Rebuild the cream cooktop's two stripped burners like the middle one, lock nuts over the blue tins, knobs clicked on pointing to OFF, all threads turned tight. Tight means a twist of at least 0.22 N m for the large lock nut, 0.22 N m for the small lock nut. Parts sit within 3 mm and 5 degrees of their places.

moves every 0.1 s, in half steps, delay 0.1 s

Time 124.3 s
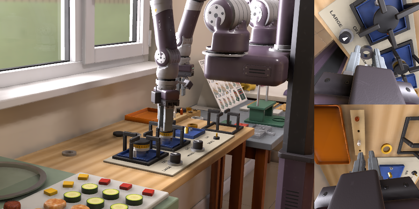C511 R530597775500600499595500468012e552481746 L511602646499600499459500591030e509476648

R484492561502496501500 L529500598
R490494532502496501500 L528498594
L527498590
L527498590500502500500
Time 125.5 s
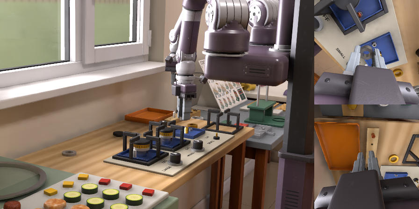C511 R527596789500600500596500472012e552486751 L530609707500600499460501592030e537489676

L519536561
L512522536
L504508513
hold
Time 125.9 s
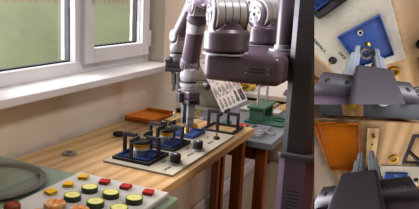C511 R527596789500600500596500472012e552486751 L535617720500600499460501592030e540502681

hold
hold
hold
L499498496
R499496496
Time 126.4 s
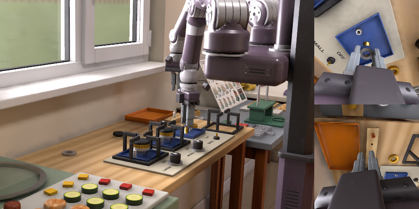C511 R527596789500600500596500472012e552486751 L534617720500600500460500592030e540502681

hold
hold
hold
L499500496
L499506496
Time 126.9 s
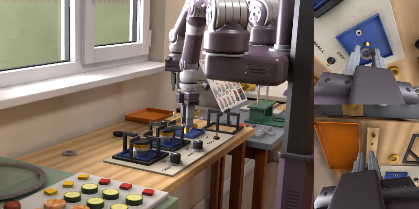C511 R526595789500600500596500472012e552486750 L534617720500600500460500592030e540502681

L501516498
L501522498
L501522498
L499518498
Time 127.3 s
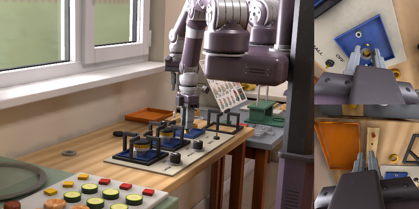C511 R526595789500600500596500472012e552486750 L534620720500600499460501592030e540505682

L501510498
hold
hold
hold
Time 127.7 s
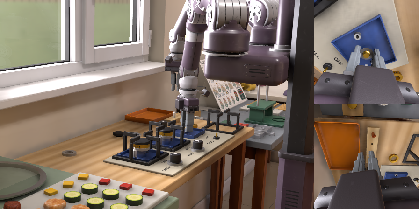C511 R526595789500600500596500472012e552486750 L534623720500600500460500592029e540508682

R501498498 L499500498500514500500
L499500498500536500500
L501500498500566500500
L501498498500592500500
